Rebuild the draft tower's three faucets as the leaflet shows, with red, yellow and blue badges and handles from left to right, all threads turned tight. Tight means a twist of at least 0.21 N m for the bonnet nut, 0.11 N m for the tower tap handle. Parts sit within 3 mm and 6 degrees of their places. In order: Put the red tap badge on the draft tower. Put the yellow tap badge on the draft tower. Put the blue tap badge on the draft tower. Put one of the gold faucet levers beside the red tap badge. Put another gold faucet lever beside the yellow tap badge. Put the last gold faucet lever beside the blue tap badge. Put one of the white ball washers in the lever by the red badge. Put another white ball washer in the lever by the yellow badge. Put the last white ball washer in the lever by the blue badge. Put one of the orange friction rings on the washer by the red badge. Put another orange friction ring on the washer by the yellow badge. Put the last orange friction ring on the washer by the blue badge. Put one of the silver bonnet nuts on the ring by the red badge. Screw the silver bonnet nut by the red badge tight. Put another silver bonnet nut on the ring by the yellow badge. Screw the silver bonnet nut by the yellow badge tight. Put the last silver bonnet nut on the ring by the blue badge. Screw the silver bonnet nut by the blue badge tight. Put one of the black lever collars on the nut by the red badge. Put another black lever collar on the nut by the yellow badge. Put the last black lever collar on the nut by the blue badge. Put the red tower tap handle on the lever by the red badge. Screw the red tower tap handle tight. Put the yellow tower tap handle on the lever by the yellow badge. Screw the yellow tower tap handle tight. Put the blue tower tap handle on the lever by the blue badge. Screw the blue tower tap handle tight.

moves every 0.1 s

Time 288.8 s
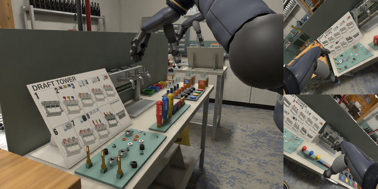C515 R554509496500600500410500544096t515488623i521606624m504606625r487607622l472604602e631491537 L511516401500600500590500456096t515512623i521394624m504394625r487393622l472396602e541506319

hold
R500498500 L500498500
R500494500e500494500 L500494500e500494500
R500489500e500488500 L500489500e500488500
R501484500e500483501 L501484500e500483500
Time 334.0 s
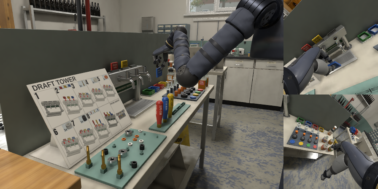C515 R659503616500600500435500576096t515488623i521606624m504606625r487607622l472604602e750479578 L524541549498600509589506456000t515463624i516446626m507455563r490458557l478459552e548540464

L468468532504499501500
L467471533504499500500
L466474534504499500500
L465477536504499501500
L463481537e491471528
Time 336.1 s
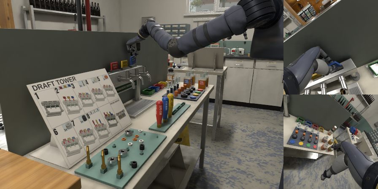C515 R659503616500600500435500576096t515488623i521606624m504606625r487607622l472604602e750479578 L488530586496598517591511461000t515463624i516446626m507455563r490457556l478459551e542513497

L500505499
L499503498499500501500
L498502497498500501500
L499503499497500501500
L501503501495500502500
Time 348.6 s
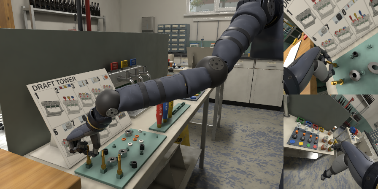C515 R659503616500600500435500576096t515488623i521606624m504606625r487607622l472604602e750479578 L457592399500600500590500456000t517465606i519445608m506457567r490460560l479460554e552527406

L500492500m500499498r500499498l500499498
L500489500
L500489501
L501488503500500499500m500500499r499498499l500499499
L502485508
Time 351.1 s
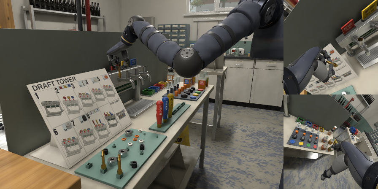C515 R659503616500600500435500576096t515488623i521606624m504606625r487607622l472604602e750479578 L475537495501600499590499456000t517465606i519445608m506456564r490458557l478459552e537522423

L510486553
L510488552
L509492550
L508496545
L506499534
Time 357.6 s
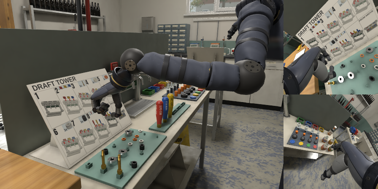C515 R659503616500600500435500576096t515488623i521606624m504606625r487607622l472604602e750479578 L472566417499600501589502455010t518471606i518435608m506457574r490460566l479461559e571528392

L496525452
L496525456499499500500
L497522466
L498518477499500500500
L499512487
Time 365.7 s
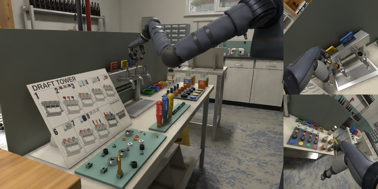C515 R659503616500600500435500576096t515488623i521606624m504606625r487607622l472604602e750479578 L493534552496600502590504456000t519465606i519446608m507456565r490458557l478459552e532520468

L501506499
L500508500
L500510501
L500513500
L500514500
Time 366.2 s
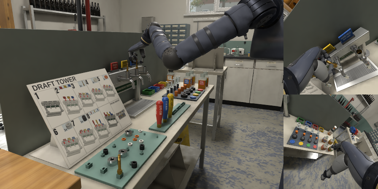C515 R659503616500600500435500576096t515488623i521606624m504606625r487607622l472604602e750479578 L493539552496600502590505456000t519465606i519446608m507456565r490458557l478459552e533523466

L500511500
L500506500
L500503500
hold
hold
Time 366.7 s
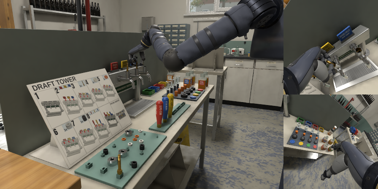C515 R659503616500600500435500576096t515488623i521606624m504606625r487607622l472604602e750479578 L493543552496600502590505456000t519465606i519446608m507456565r490458557l478459552e534524466

hold
Lt500498499i500502499
Lt500499500i500501500
Lt500502500i500498500
Lt500503500i500497500
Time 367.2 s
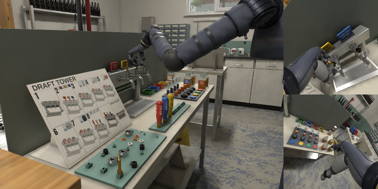C515 R659503616500600500435500576096t515488623i521606624m504606625r487607622l472604602e750479578 L493543552496600502590505456002t519466606i519444608m507456565r490458557l478459552e534524466

Lt500504500i500496500
Lt500506500i499492499m500500502r500500502l500500502
Lt499503500m500501505r500502503l501502503
Li499495500m500501507r501503504l500501503
Lm500500506r500502504l501502503
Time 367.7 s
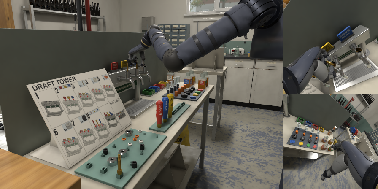C515 R659503616500600500435500576096t515488623i521606624m504606625r487607622l472604602e750479578 L493543552496600502590505456010t518471606i518435608m507457571r490460561l478460555e534524466

Lm500500504r500501503l501502503
L501496500r500500502l501501503
L501489499r500500502
L500482498m500500501
L499479496r500500502l500500501
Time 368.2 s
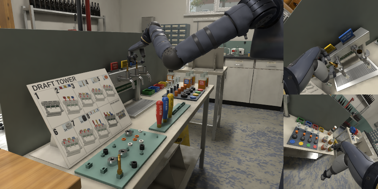C515 R659503616500600500435500576096t515488623i521606624m504606625r487607622l472604602e750479578 L493539551496600502590505457011t518471606i518435608m507457574r490461564l479461558e533523466

L499480488r500499501l500500501
L499485474r500499501e492494477
L498489459e493496463
L497493449
L496496445
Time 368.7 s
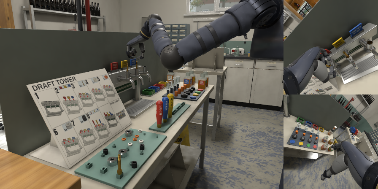C515 R659503616500600500435500576096t515488623i521606624m504606625r487607622l472604602e750479578 L492531536495600502590505457011t518471606i518435608m507457574r490460566l479461559e530520452

L496500444
L497503445
L497505445499500499500
L497506446
L497507449
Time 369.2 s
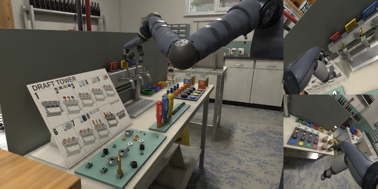C515 R659503616500600500435500576096t515488623i521606624m504606625r487607622l472604602e750479578 L490533503496600502590505456011t518471606i518435608m507457574r490460566l479461559e534515421

L497508452500500499500e517479449
L498509454e523496461
L498510454499501499500e529512470
L497512451
L497514447499500499500
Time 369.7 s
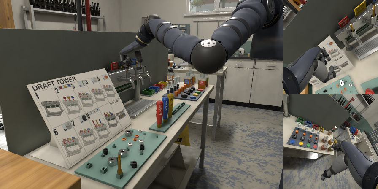C515 R659503616500600500435500576096t515488623i521606624m504606625r487607622l472604602e750479578 L488538478497600502589504455011t518471606i518435608m507457574r490460566l479461559e547515400

L497516445
L497517445
L497517445499499499500
L497518446
L497518447499500499500
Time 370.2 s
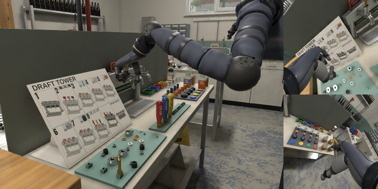C515 R659503616500600500435500576096t515488623i521606624m504606625r487607622l472604602e750479578 L487546452498600502590503456011t518471606i518435608m507457574r490460566l479461559e567526392

L497519448
L497520448499500499500
L497520448
L497520449
L497522449499500500500
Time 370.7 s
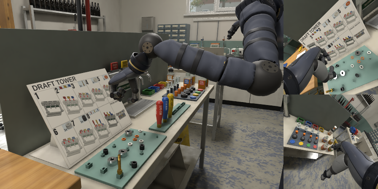C515 R659503616500600500435500576096t515488623i521606624m504606625r487607622l472604602e750479578 L485557421499600501590501456011t518471606i518435608m507457574r490460566l479461559e580528388

L497523450
L498524451
L498526452
L497527453
L497529457499500499500
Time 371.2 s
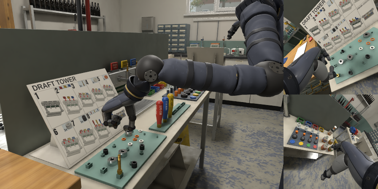C515 R659503616500600500435500576096t515488623i521606624m504606625r487607622l472604602e750479578 L484570398499600501590501456011t518471606i518435608m507457574r490460566l479461559e583528388

L497529464
L499525476
L500520486
L500511494
hold
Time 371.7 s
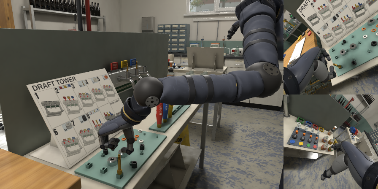C515 R659503616500600500435500576096t515488623i521606624m504606625r487607622l472604602e750479578 L483581386500600500590500456011t518471606i518435608m507457574r490460566l479461559e580529389

hold
hold
hold
L500506501
L499512501
L499516501
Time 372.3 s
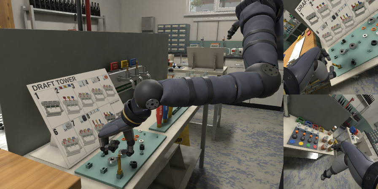C515 R659503616500600500435500576096t515488623i521606624m504606625r487607622l472604602e750479578 L483584386500600500590500456011t518471606i518435608m507457574r490460566l479461559e580530390

L499515501
L501515500
L501514500
L500511500
L500507500
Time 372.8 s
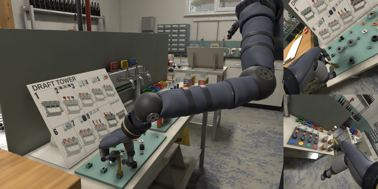C515 R659503616500600500435500576096t515488623i521606624m504606625r487607622l472604602e750479578 L483591386500600500590500456011t518471606i518435608m507457574r490460566l479461559e579532393

L500504500
hold
hold
Lt499496500i500504500
Li500505500
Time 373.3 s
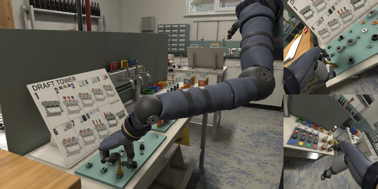C515 R659503616500600500435500576096t515488623i521606624m504606625r487607622l472604602e750479578 L483593386500600500590500456008t517469606i518437608m507457574r490460566l479461559e579533393

Lt500496500i501505500
Li501505500
Lt500498500i500505500
Lt500498500i500505500
Lt500497500i501505500
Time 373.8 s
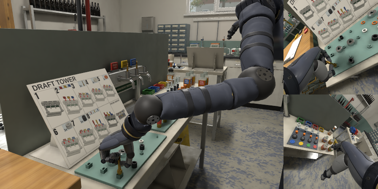C515 R659503616500600500435500576096t515488623i521606624m504606625r487607622l472604602e750479578 L483592386500600500590500456000t517466606i518444608m507457574r490460566l479461559e579533393

Lt500501500i500501499
Lt500499499i500502498m500500499r500500499
Lt501497498i501503497m500500497r500500497l501500497
hold
Lt501496499i501504499m500500497r500500497
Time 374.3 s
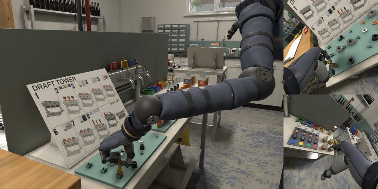C515 R659503616500600500435500576096t515488623i521606624m504606625r487607622l472604602e750479578 L483593386500600500590500456000t518465606i519445607m507457572r490460563l479461557e579533393

Lt500497499m500500497r500500497l500500497
Lm500500497
Lt500496498m500500497r500500497l500499498
L500499500
L500495500m500500497r500499498l500499499
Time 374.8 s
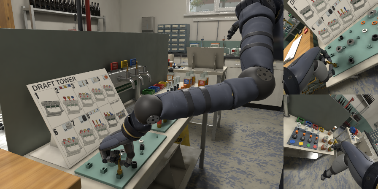C515 R659503616500600500435500576096t515488623i521606624m504606625r487607622l472604602e750479578 L483592386500600500590500456000t518465606i519445608m507457567r490460559l479460554e579533393

L500492500
L500490500
L500489500m500499499r499499499l500499499
L500488503
L501487508
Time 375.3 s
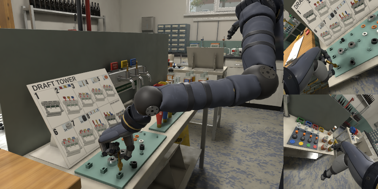C515 R659503616500600500435500576096t515488623i521606624m504606625r487607622l472604602e750479578 L483587387500600500590500456000t517465606i519445608m507456564r490458558l478459552e580531391

L502483520
L504479531
L505477540
L506476546
L505476549
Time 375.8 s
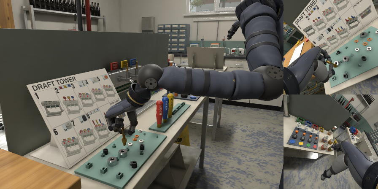C515 R659503616500600500435500576096t515488623i521606624m504606625r487607622l472604602e750479578 L485575406500600499590500456000t517465606i519445608m507456564r490458558l478459552e584532390

L505477549
L505477549501500500500
L506478550
L506478550
L505478550
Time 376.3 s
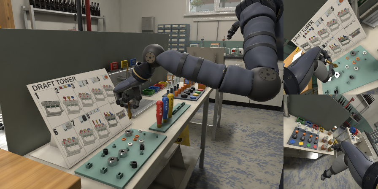C515 R659503616500600500435500576096t515488623i521606624m504606625r487607622l472604602e750479578 L488564430500600500590500456000t517465606i519445608m507456564r490458558l478459552e582533392

L505479551
L505480551
L505480551e474496508
L506481551
L506481551
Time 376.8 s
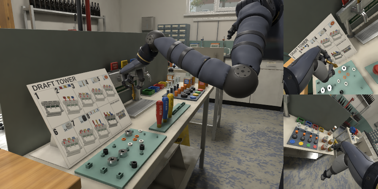C515 R659503616500600500435500576096t515488623i521606624m504606625r487607622l472604602e750479578 L491553460500600500590500456000t517465606i519445608m507456564r490458558l478459552e569532397

L506481551
L506482551
L505483551
L505483552t501497499r500499499
L506483552
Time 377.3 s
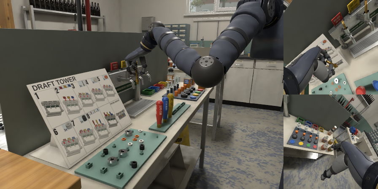C515 R659503616500600500435500576096t515488623i521606624m504606625r487607622l472604602e750479578 L494543488500600500590500456000t518465606i519445608m507456564r490458557l478459552e550527408

L506484552
L506485552
L506486553
L506486553
L506487553
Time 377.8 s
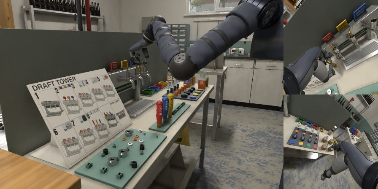C515 R659503616500600500435500576096t515488623i521606624m504606625r487607622l472604602e750479578 L498536516500600500590500456000t518465606i519445608m507456564r490458557l478459552e536527433

L506488554
L506489554
L506490554
L506492553
L507494553
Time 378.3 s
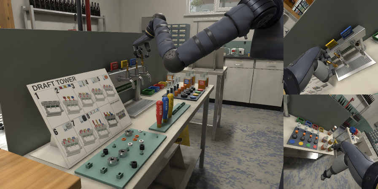C515 R659503616500600500435500576096t515488623i521606624m504606625r487607622l472604602e750479578 L500531542500600500590499456000t518465606i519445608m507456564r490458557l478459552e534525463

L507496554
L506499554
L505503550
L505506544
L504506533
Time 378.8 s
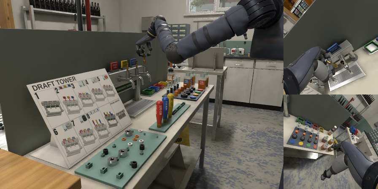C515 R659503616500600500435500576096t515488623i521606624m504606625r487607622l472604602e750479578 L504532571500600499590499456000t518465606i519445608m507456564r490458557l478459552e538519487

L502505522
L501504510
hold
hold
hold
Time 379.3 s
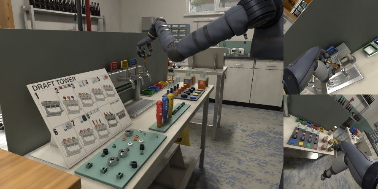C515 R659503616500600500435500576096t515488623i521606624m504606625r487607622l472604602e750479578 L504533575500600500590500456000t518465606i519445608m507456564r490458557l478459552e541518492

L500503499502499504500
L501507498504499507500
L501508498503500505500
L500506499
L500507500
